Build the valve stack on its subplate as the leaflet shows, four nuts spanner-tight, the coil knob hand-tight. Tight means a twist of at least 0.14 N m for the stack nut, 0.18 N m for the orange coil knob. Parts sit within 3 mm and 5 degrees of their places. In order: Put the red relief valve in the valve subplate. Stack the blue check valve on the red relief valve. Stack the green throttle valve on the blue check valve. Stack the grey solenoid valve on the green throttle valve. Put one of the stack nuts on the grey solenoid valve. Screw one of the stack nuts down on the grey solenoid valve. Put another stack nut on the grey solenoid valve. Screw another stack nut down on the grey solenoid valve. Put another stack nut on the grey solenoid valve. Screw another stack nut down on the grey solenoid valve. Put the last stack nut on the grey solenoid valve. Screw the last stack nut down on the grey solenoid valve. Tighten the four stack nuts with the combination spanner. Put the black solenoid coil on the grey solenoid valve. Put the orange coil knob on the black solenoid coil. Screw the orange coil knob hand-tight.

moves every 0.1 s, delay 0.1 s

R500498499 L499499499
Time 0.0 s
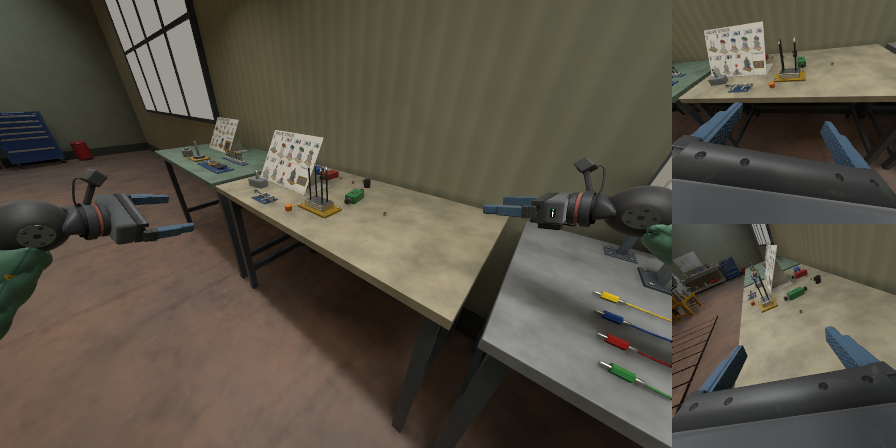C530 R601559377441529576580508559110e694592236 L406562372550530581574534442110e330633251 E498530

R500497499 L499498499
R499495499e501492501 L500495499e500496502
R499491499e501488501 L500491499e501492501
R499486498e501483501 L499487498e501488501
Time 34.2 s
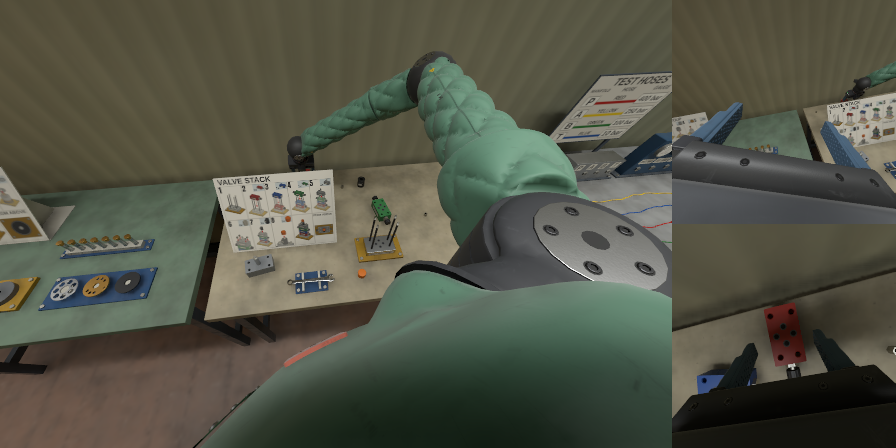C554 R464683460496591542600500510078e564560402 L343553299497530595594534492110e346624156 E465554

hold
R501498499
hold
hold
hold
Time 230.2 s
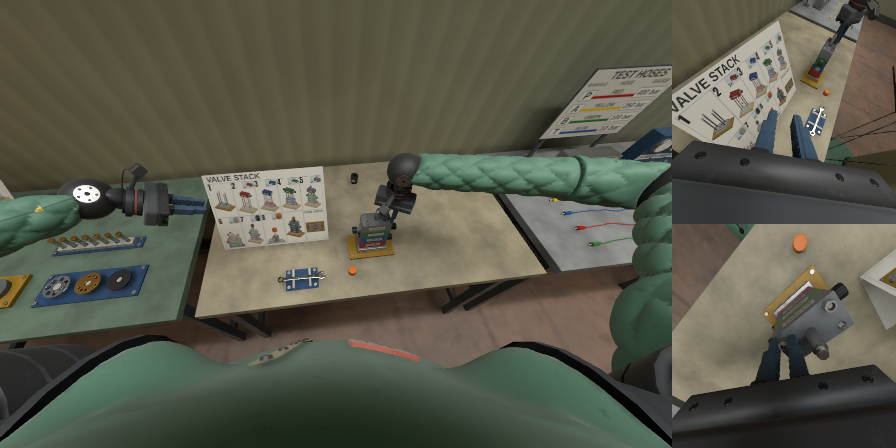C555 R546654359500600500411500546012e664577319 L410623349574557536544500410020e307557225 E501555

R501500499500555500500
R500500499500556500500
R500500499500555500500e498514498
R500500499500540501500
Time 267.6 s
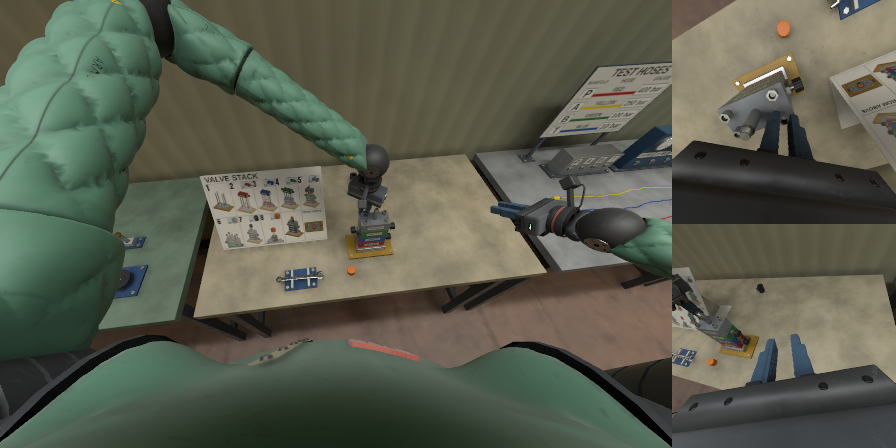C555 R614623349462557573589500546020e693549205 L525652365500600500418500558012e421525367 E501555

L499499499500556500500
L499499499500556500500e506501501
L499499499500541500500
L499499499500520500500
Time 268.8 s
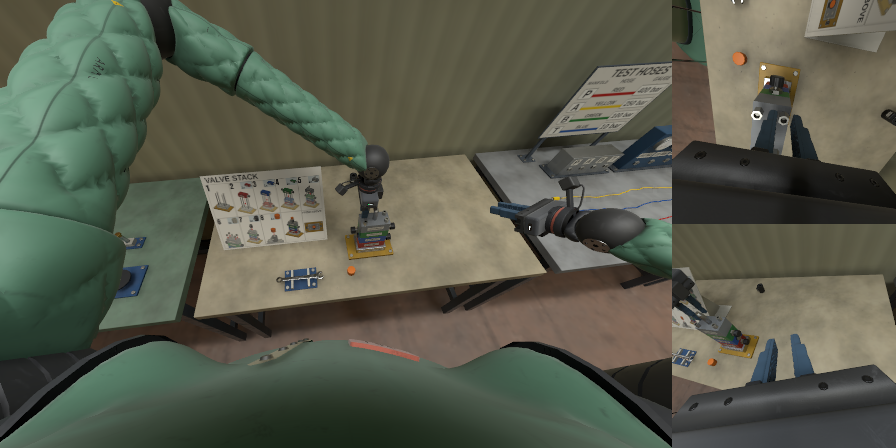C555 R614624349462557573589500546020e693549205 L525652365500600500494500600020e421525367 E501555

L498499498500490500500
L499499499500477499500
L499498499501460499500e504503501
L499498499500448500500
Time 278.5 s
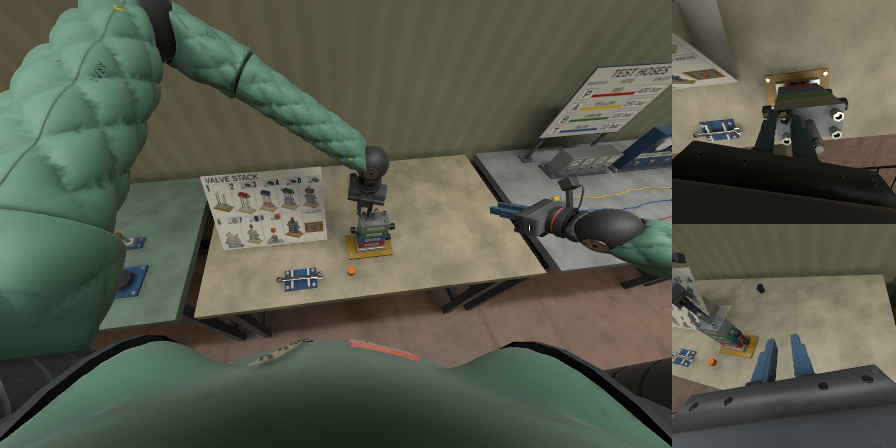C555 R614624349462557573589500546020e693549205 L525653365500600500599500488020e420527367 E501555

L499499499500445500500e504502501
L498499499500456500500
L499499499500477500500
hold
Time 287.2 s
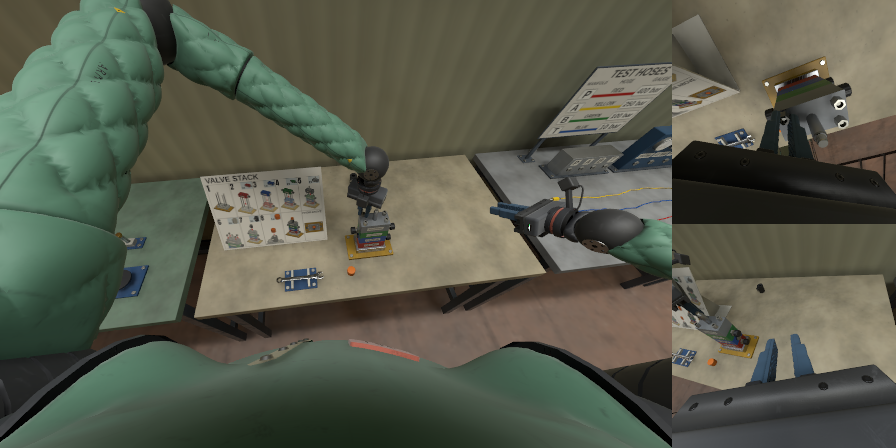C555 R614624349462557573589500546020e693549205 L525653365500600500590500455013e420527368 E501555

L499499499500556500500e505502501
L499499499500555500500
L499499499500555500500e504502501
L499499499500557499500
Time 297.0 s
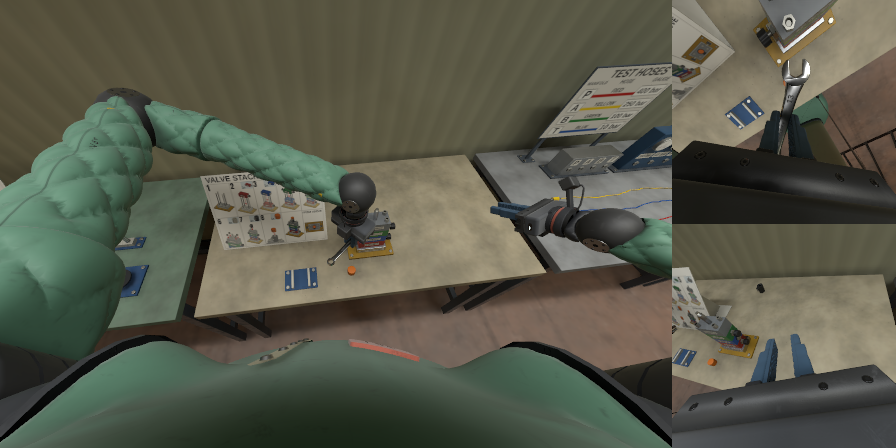C555 R614624349462557573589500546020e694549205 L516645333499600500579500438013e396566362 E501555

L554513508501471499500
L543515507501476499500
L530513506501483499500
L515513505501491499500
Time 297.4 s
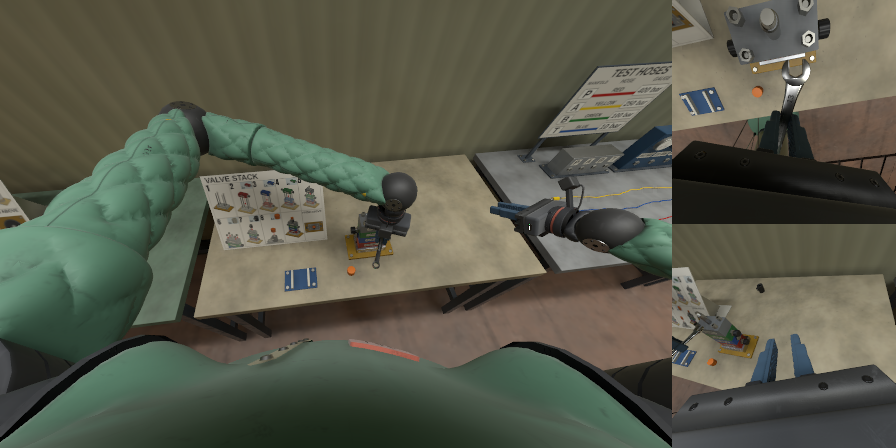C555 R613624349462557573589500546020e693549205 L537650336499600499597500475013e416576366 E501555

L504512504
L499507501
L499502500500500500500
L499499499
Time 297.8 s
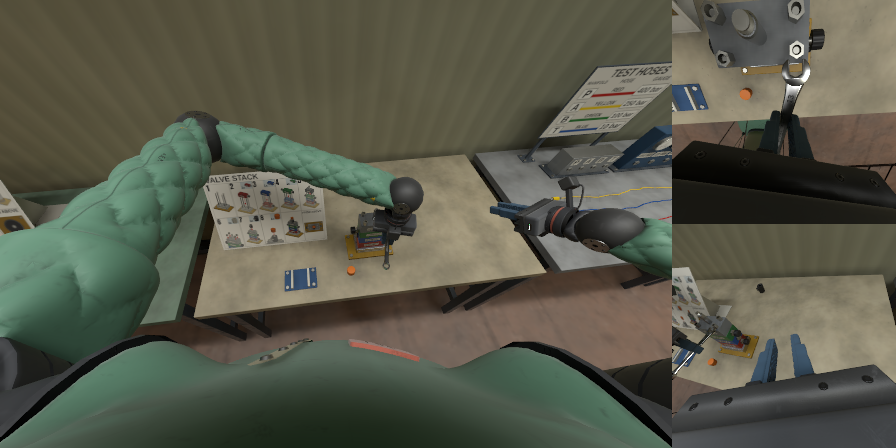C555 R613624349462557573589500546020e693549205 L542655339500600500599500483013e420580366 E501555

hold
hold
hold
hold
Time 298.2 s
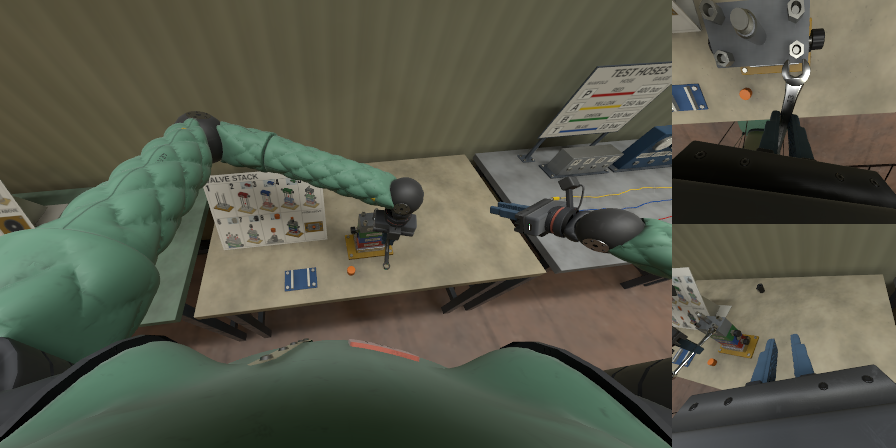C555 R613624349462557573589500546020e693549205 L542655339500600500599500483013e420580366 E501555

hold
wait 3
L497497499500503500500
L495497500500506500500
L495497502
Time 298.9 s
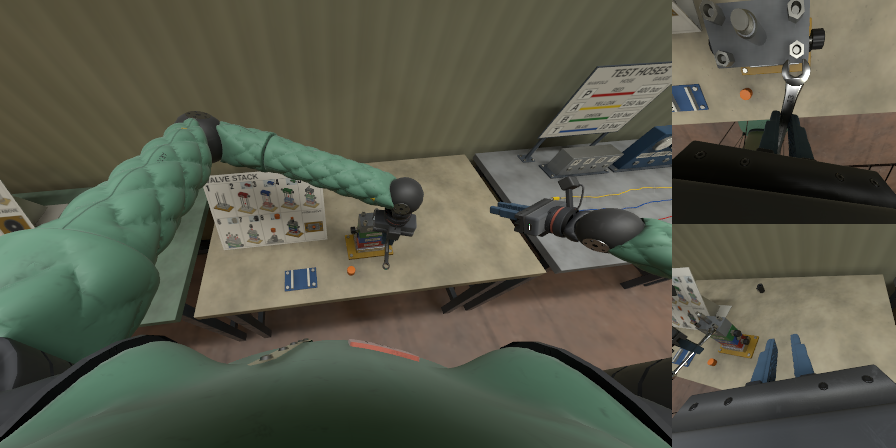C555 R613624349462557573589500546020e693549205 L542655339500600500598500481013e420580366 E501555

L497498504500502500500
L498498506
L498499507
L498499507
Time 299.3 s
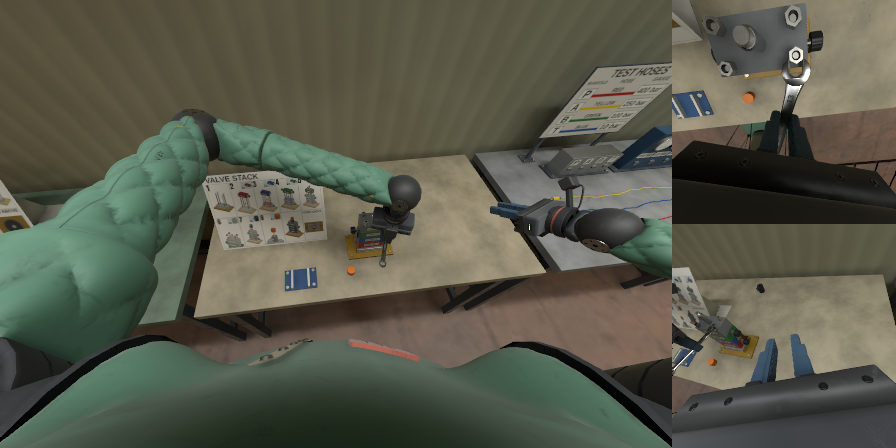C555 R613624349462557573589500546020e693549205 L541655341500600500597500477013e419579366 E501555

L498499508
hold
hold
hold
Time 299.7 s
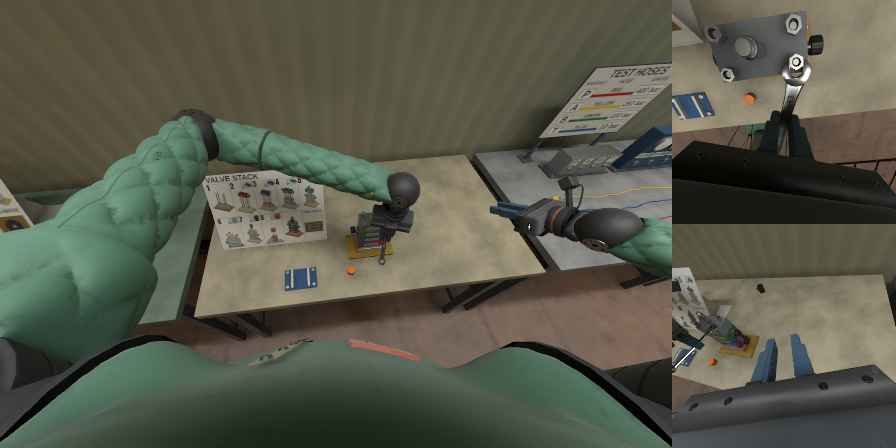C555 R613624349462557573589500546020e693549207 L541655342499600499597500476013e418579367 E501555

hold
hold
hold
L499498498
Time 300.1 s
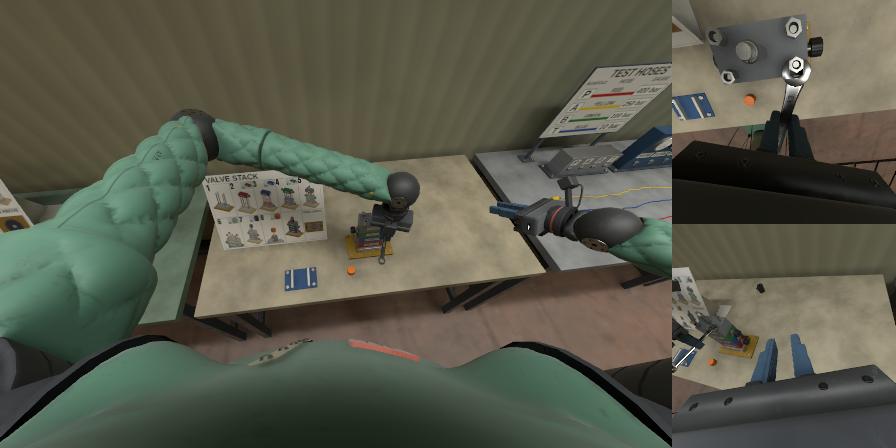C555 R613624349462557573589500546020e693549206 L541655343500600499597500477013e418579366 E501555

L499498492
L500498487
L500498485
L499498490
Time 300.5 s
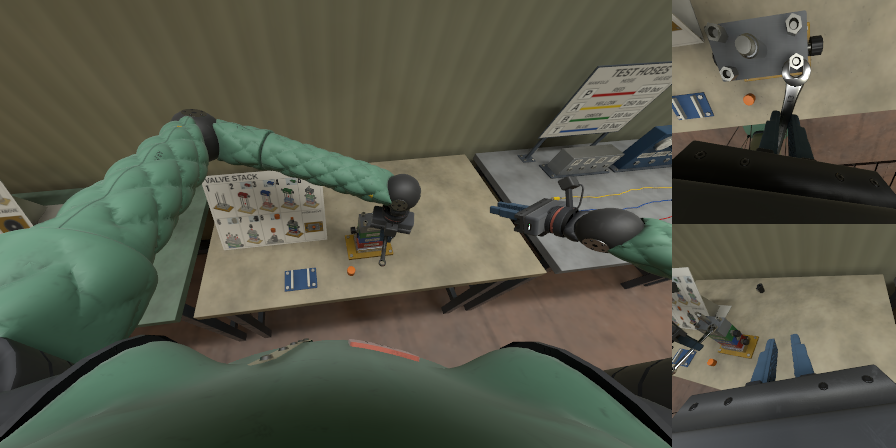C555 R613624349462557573589500547020e693549205 L541655340500600500597500477013e419579365 E501555

hold
hold
hold
hold
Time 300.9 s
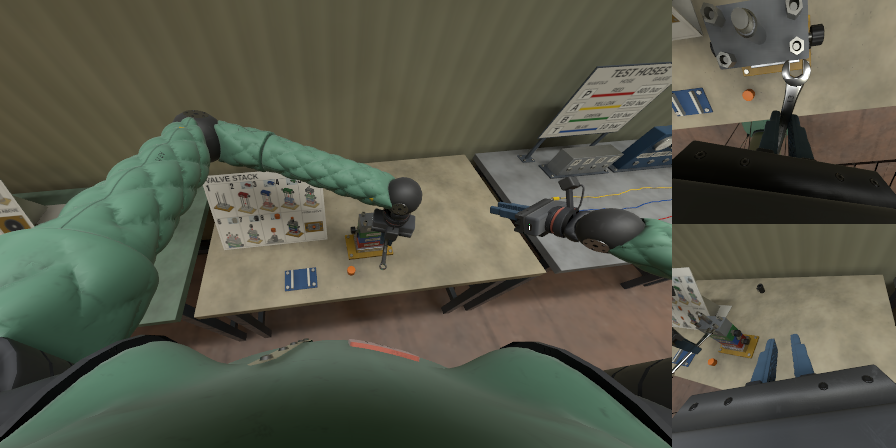C555 R614624349462557573589500546020e693549205 L541655338500600500597500477013e419580366 E501555

hold
hold
hold
hold
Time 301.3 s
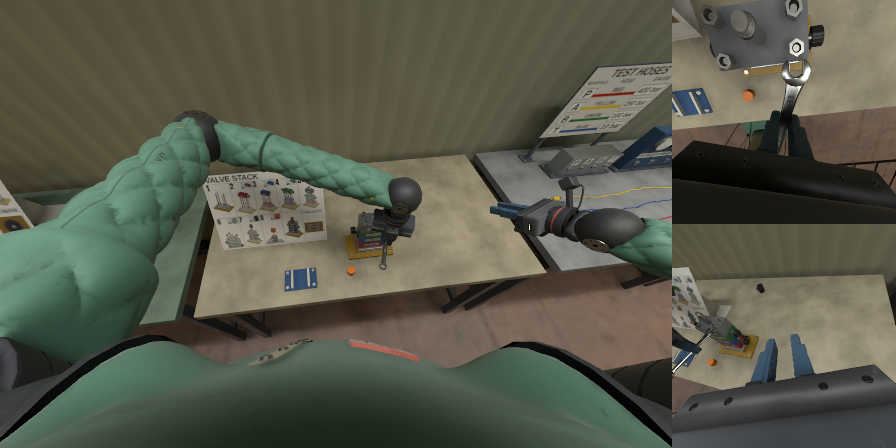C555 R613624349462557573589500546020e693549205 L541655338500600500597500477013e419580366 E501555

L499498501500502500500
L498498502500504500500e502494502
L498498501e503497501
L498498500e502498501
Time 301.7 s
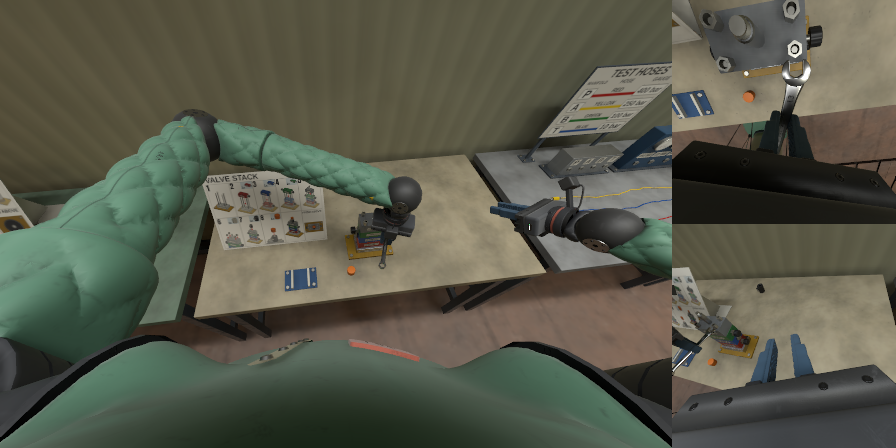C555 R613624349462557573589500546020e693549205 L541655339500600500597500474013e419578366 E501555

L499498502e502499501
L499498504e502501500
L498498506e501500500
L498499509
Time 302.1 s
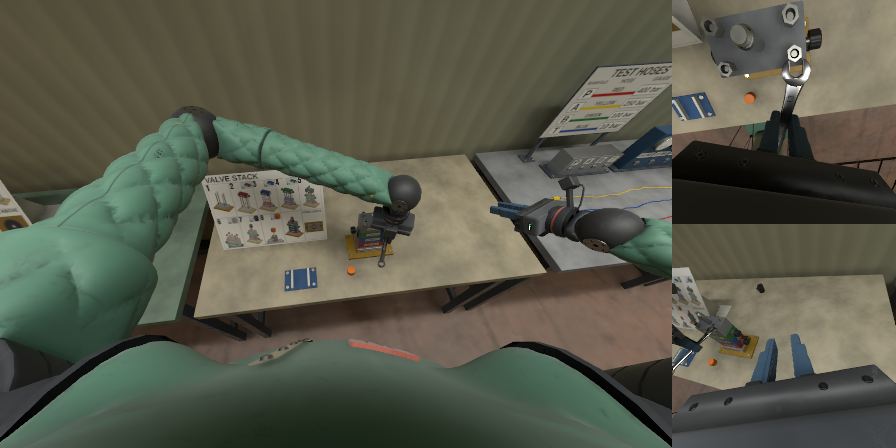C555 R613624349462557573589500546020e693549205 L541654340500600500596500474013e419578366 E501555

L499499511
L499499507
L499498506
hold
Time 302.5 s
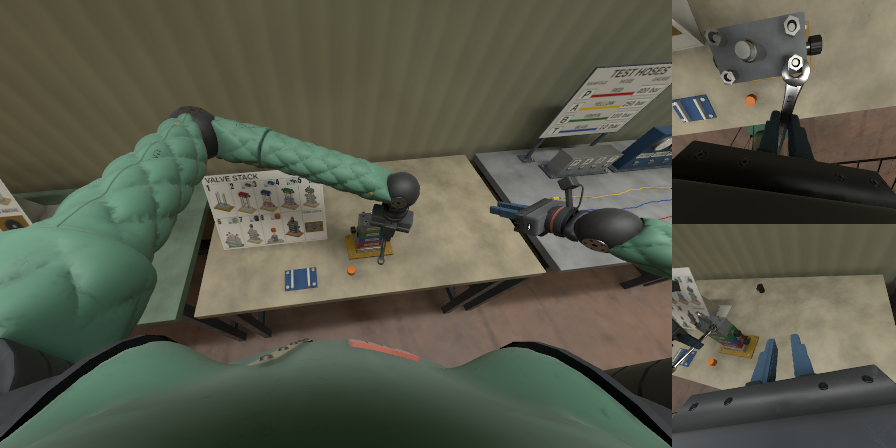C555 R614624349462557573589500546020e693549206 L540655342500600499596500474013e419578367 E501555

hold
hold
hold
hold
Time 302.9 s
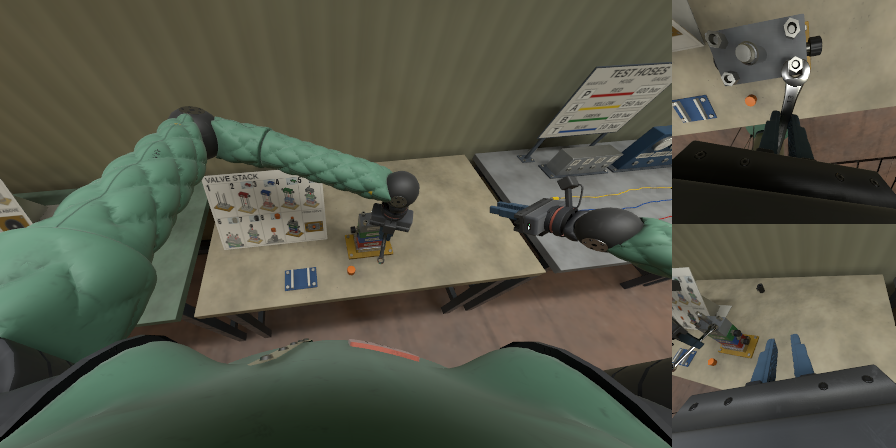C555 R614624349462557573589500546020e693549207 L540655343500600499596500474013e418578367 E501555

L499499498
L500498491
L500498486
L500498486
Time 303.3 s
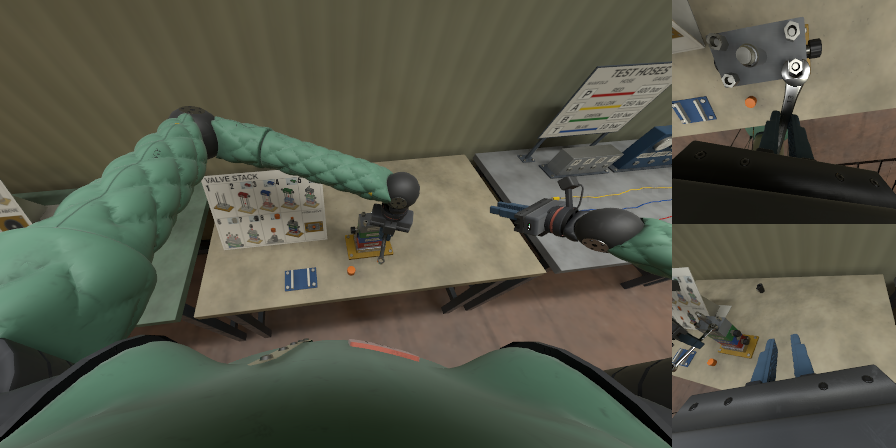C555 R614624349462557573589500546020e693549205 L540655342500600500597500474013e419577366 E501555

L499498491
hold
hold
hold
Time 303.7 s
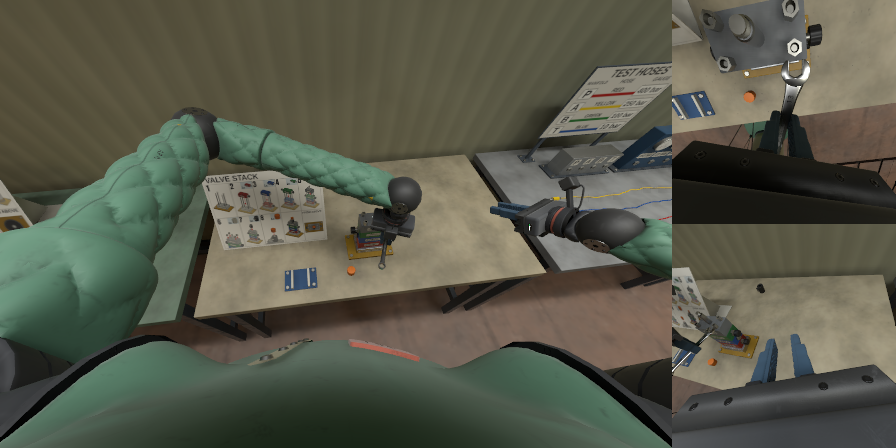C555 R613624349462557573589500546020e693549205 L541654338500600500596500474013e419578366 E501555

hold
hold
hold
hold
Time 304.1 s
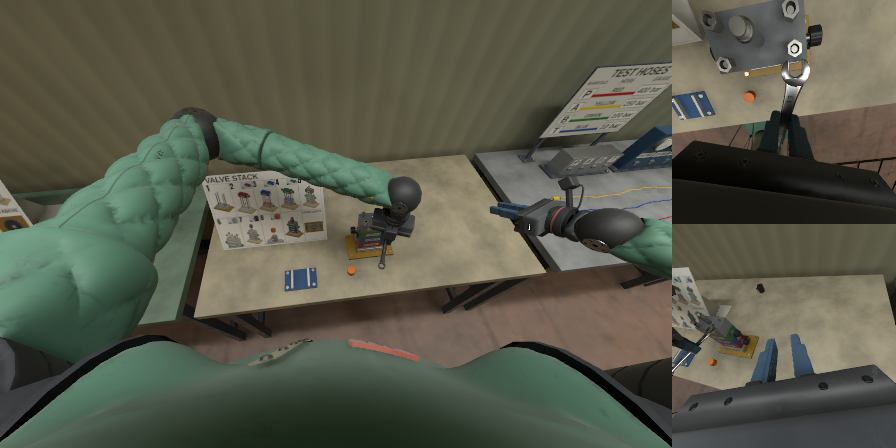C555 R613624349462557573589500546020e693549205 L540655338500600500597500474013e419578366 E501555

hold
L499498500
L499498502500501500500
L499498504
L498498505
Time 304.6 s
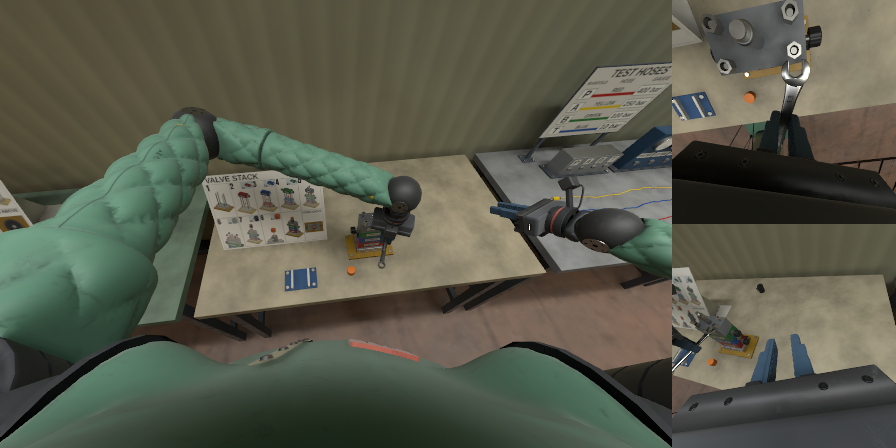C555 R613624349462557573589500546020e693549205 L541654340500600500596500473013e419578366 E501555

L498498506
L498499508
L499499509
L499499506
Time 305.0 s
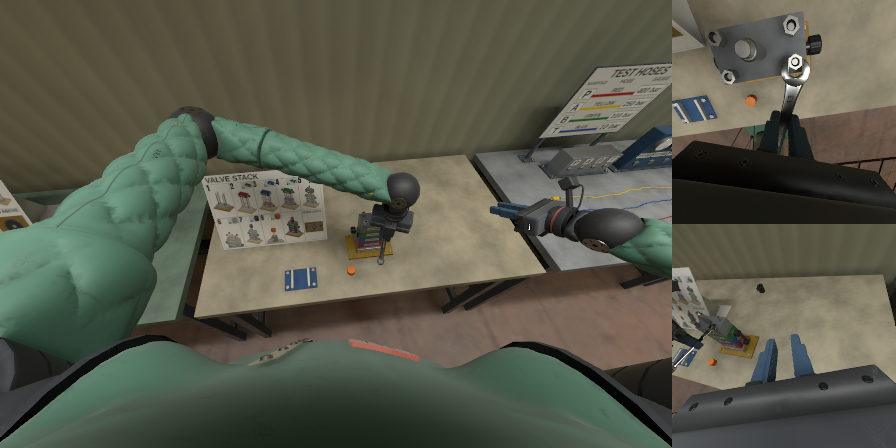C555 R614624349462557573589500546020e693549206 L540654342500600499596500473013e418578366 E501555

hold
hold
hold
L499498504
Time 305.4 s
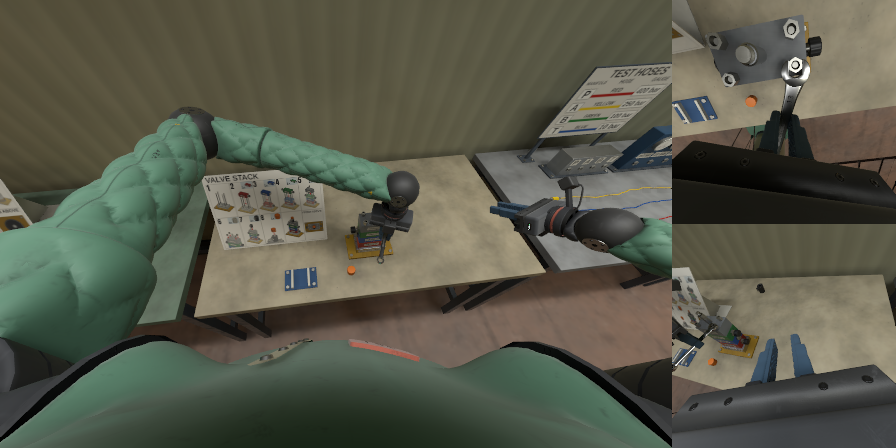C555 R614624349462557573589500546020e693549206 L540654343500600499596500473013e418578367 E501555

hold
L499498502
L499498500
L499498494
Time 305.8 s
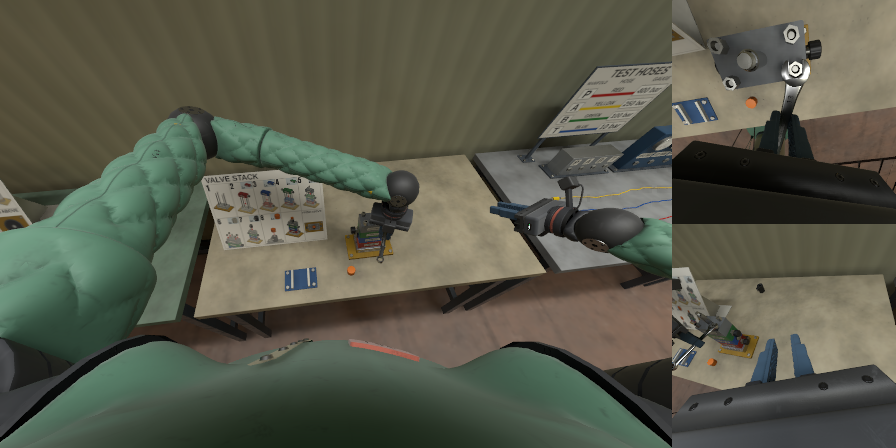C555 R614624349462557573589500546020e693549206 L540654343500600499596500473013e418577366 E501555

L500498489
L500498485
L500498487
L499498491
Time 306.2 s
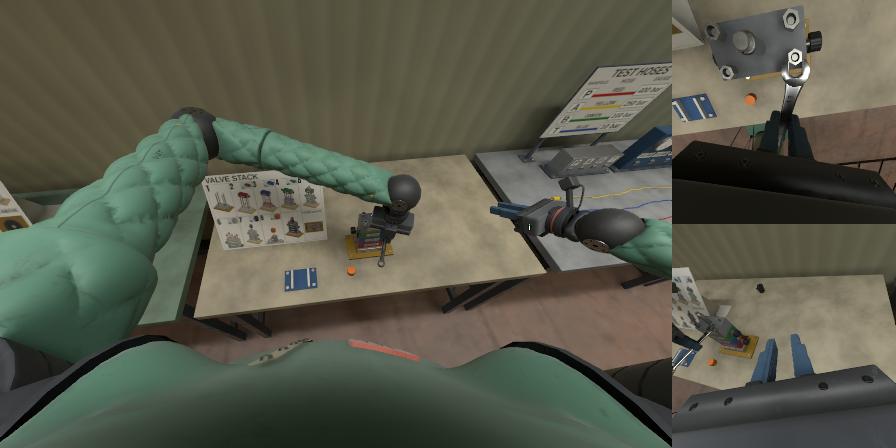C555 R613624348462557573589500547020e693549205 L540654339500600500596500473013e419578366 E501555

L499499496
L499499499
hold
hold
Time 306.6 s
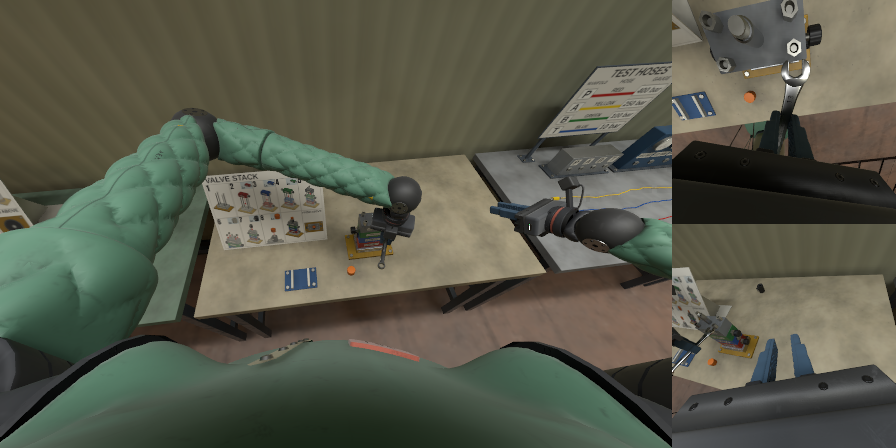C555 R613624349462557573589500546020e693549205 L540654339500600500596500473013e419578366 E501555

hold
hold
L498498500500501500500
L497498502500502500500
hold
